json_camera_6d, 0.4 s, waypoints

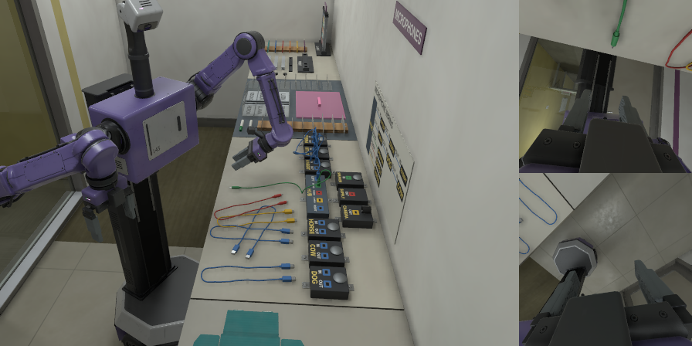R -360 127 1025, 0 84 54, -53 46 -71, 94. L -89 -41 1591, -82 48 32, -1 54 -84, 50. Base. Camera 951, 0 -84 -54
{"right": {"position": [-0.360, 0.127, 1.025], "rotation": [0.849, 0.283, -0.446, -0.528, 0.460, -0.714], "gripper": 0.094}, "left": {"position": [-0.089, -0.041, 1.591], "rotation": [0.577, 0.689, 0.440, -0.008, 0.543, -0.840], "gripper": 0.050}, "base": [0.000, 0.000, 0.000]}

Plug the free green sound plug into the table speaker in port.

{"right": {"position": [-0.359, 0.127, 1.025], "rotation": [0.849, 0.283, -0.445, -0.528, 0.460, -0.714], "gripper": 0.094}, "left": {"position": [-0.088, 0.003, 1.621], "rotation": [0.578, 0.688, 0.439, -0.007, 0.542, -0.840], "gripper": 0.050}, "base": [0.000, 0.000, 0.000]}
